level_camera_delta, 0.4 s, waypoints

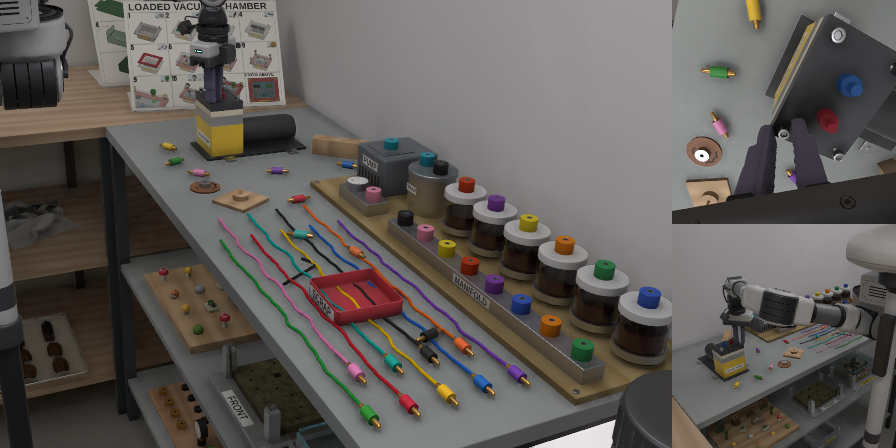R -239 537 1828, 0 100 0, 42 0 91, 16. Base. Camera 680, 2 41 91, 100 -5 0

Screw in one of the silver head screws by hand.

R500500500500548500484
